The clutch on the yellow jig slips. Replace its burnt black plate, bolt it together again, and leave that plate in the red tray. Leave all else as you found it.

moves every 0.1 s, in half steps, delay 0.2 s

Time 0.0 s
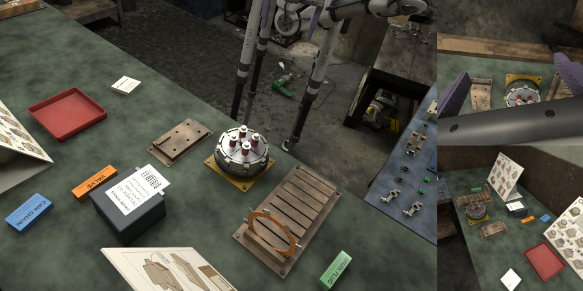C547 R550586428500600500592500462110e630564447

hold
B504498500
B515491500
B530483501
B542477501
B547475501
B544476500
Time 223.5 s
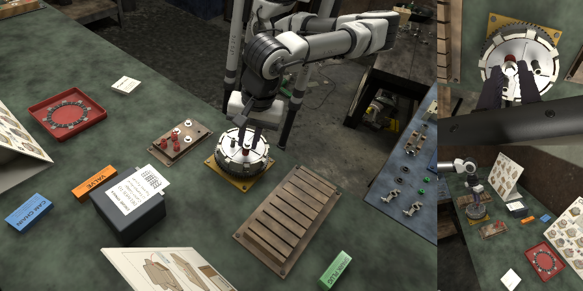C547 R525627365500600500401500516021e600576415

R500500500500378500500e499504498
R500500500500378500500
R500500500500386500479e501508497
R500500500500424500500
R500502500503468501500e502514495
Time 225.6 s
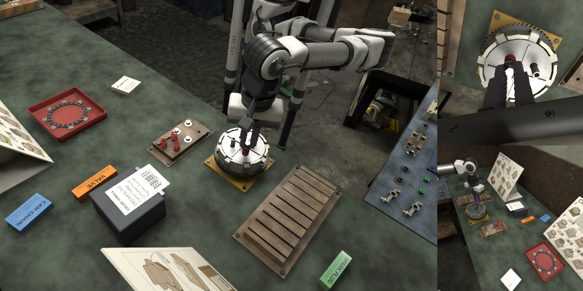C547 R525627365500600501403500524011e600585412

R502502499500622500500
R502502499500622500500e502508499
R500500500500622500500e501496502
R500500500500620500500
R500502500500622500500e500500500
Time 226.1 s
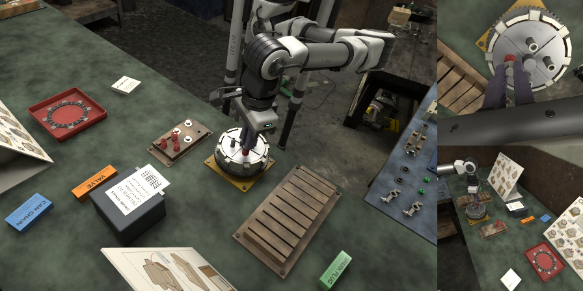C547 R525627365500600500477500597011e600586412

R500502500500622500500e501494504
R502500499500622500500
R502500499500622500500e501510497
R500500500500622500500e501496502
R500500500498622501500
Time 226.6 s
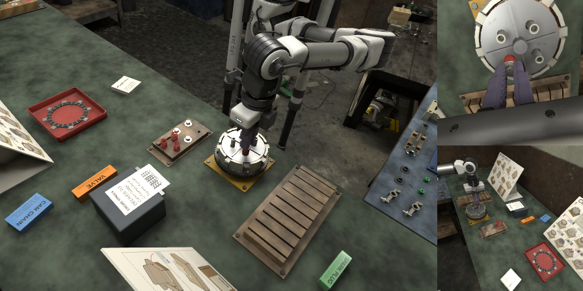C547 R525627365500600500575499566011e600585412

R500500500500622500500e500500500
R499502498500622500500e498492501
R500500500500622500500
R500500500500614500510
R500500500500576500500
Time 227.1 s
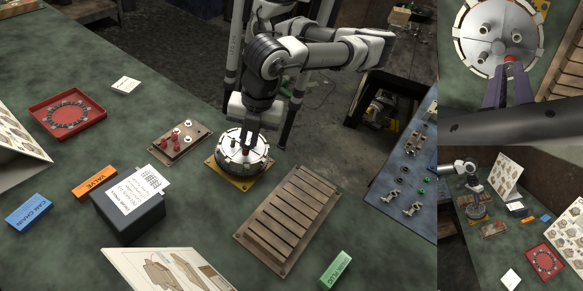C547 R525627365500600501593500464011e600585412

R500500500500532500500
hold
hold
R500500500500500500500
hold
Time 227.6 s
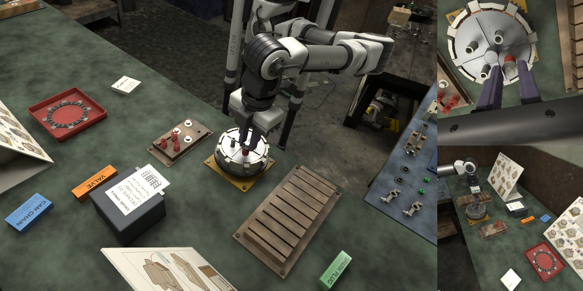C547 R525627365500600500568500427021e600588411

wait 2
R500500500500452500500
R500500500500404500500
R500500500500380500500
R500500500500378500500e501466513
R499500498500378500500
R500500500500378500500
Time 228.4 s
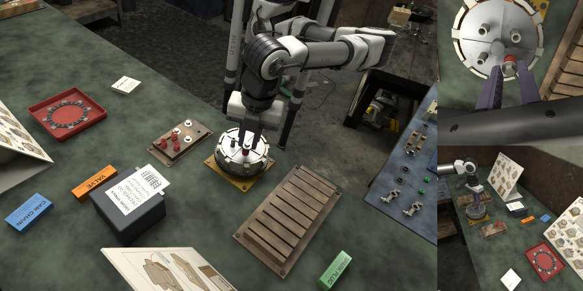C547 R525627365500600500598500483021e600584412

R500500500501378502500
R500500500501378502500
R500500500500378500500e499492503
R500500500500380500500
R500500500500380500500e501508497
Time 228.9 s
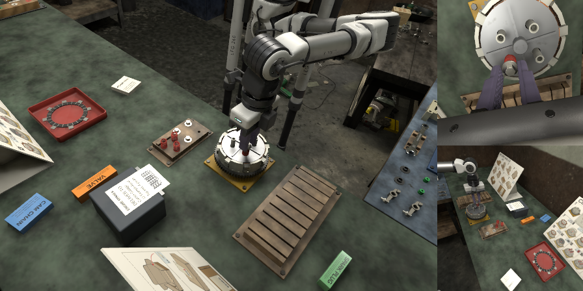C547 R526627365500600500561500579021e600576415

R500498500500378500500
R498500501500378500500e500500500
R500500500500378500500e502502499
R500502500500378500500
R502500499500378500500e502504499
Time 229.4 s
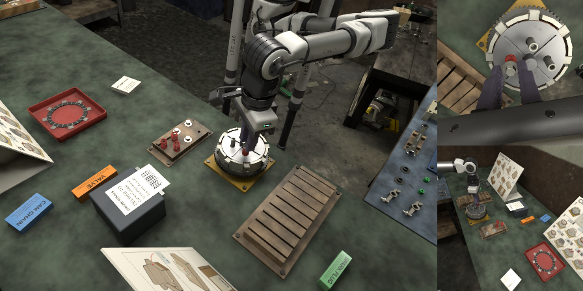C547 R525627365500600500458500591021e599575416

R500498500500378500500
R500500500501378502500e503510497
R500500500500378500500e500500500
R500502500500380500500e501506497
R500500500500380500500e500500500
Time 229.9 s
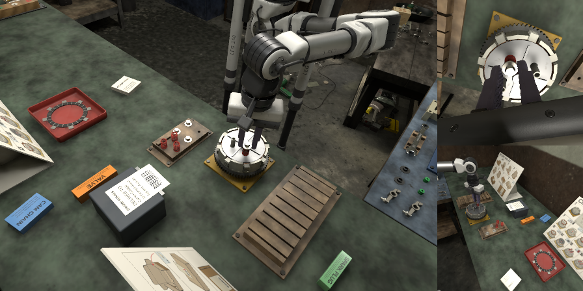C547 R525627365500600500400500505021e599575416

R500500500500378500500e500500500
R500500500502378499500e500502500
R500500500500386500479
R500500500500424500500e499492503
R500498500500468500500
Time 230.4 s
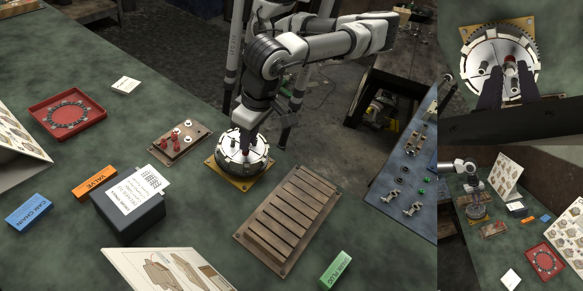C547 R525627365500600501448500414021e600576415

hold
R500500500500500500500
hold
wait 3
R500500500500544500500
R500502500500590500500
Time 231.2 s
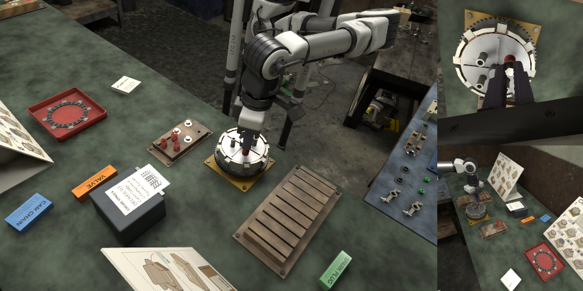C547 R525627365500600500470500405011e600575416

R500502500500612500500
R500502500500614500500
R500502500500616500500
R500502500500616500500
R500502500500614500500
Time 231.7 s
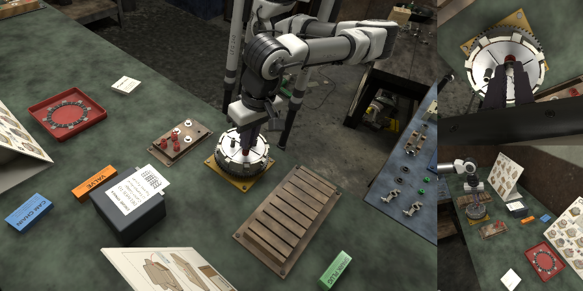C547 R525627365500600500410500456011e600580414

R500502500500614500500
R500502500500614500500e500502500
R500502500500614500500
R502502499500614500500e503502501
R500502500500614500500e501492504
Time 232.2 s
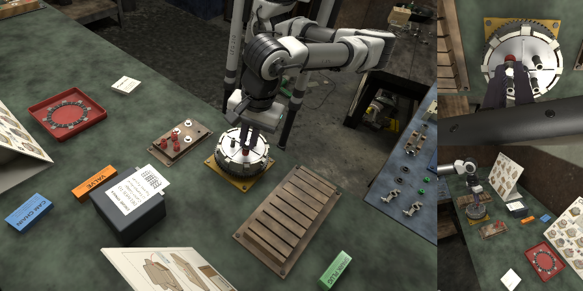C547 R525627365500600501416500554011e600585412

R500502500498614501500
R500502500498616501500
R500502500500616500500e500498500
R500502500500614500500
R500502500500614500500e499504498
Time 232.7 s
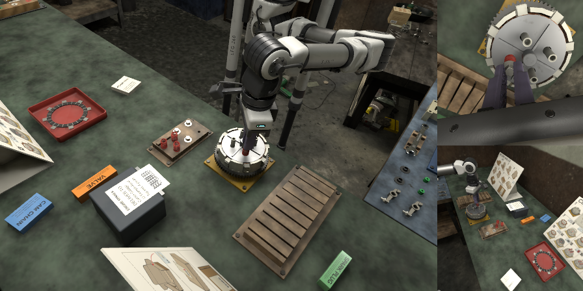C547 R525627365500600500503500600011e600586412

R500502500500610500500e499492503
R500502500500584500500
R500502500500556500500e501494502
R500502500500540500500
R500500500500532500500
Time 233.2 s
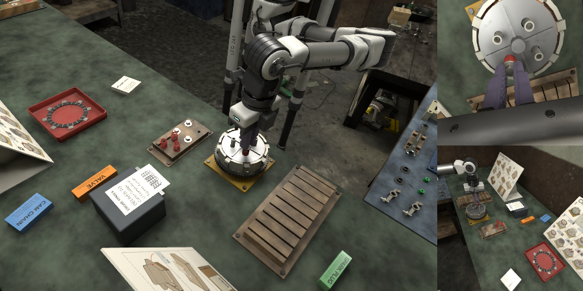C547 R525627365500600500579500562011e600585412

R502500499500520500500
R502502499499510498500
R500500500499506498500
R500500500500506500500
R502502499500504500500
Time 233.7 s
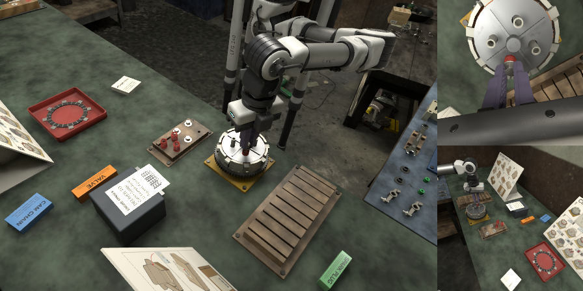C547 R525627365500600500590500544011e600585412

R502500499500506500500
R502500499500508500500
R500500500500510500500
R500500500499510498500
R500500500499510498500
